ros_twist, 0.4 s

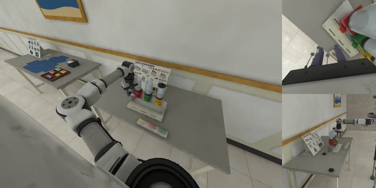R 680 355 217, -1 0 -100, 86 -51 0, 36. Base. Head 27 44. Camera 243 38 722, 64 33 -69, 46 -89 0

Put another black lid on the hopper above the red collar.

twist: {linear: {x: -0.009, y: 0.140, z: -0.172}, angular: {x: 0.00, y: 0.00, z: 0.00}}
gripper: {position: 0.036}
cmd_vel: {linear: {x: 0.000, y: 0.000}, angular: {z: 0.000}}
head: {pan: 0.00, tilt: 0.00}
